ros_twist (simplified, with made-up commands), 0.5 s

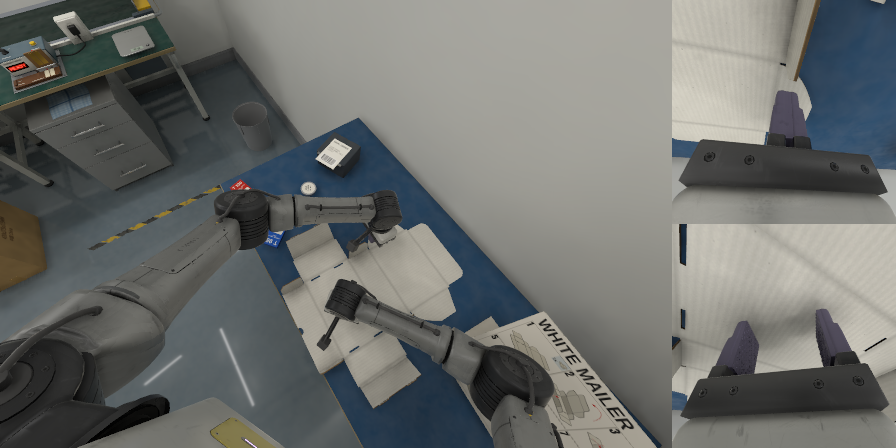R 313 59 31, 0 0 -100, -15 99 0, 64. L 542 75 74, 0 0 -100, 52 86 0, 0. Base. Camera 213 30 819, 37 21 -90, 48 -88 0

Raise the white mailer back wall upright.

right_twist: {linear: {x: 0.000, y: 0.003, z: -0.044}, angular: {x: 0.00, y: 0.00, z: 0.00}}
right_gripper: {position: 0.064}
left_twist: {linear: {x: -0.016, y: 0.010, z: -0.015}, angular: {x: 0.00, y: 0.00, z: 0.00}}
left_gripper: {position: 0.000}
cmd_vel: {linear: {x: 0.000, y: 0.000}, angular: {z: 0.000}}
